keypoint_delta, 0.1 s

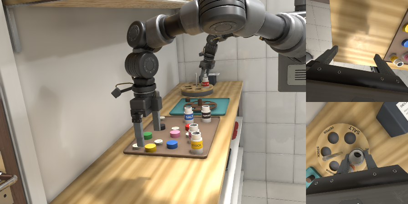R 313 404 1988, -23 94 25, 74 0 67, 41. L -43 322 815, 0 100 0, 39 0 92, 110. Base. Camera 504, -3 27 96, 100 10 0

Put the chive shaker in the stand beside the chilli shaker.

R501503500507500507492500494 L500500500 B500500500
